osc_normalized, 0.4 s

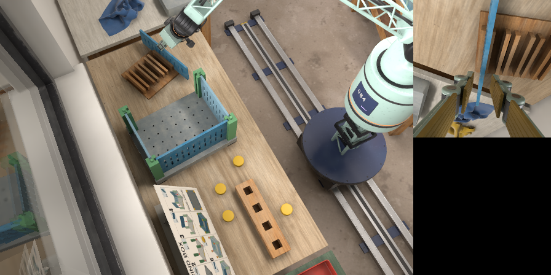R 799 -622 169, 19 -49 -85, 94 35 1, 34. Camera 1060 443 1545, -15 -37 -92, -90 43 -3

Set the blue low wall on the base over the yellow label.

[0.023, -0.046, -0.150, -0.006, 0.010, 0.001, 0.61]
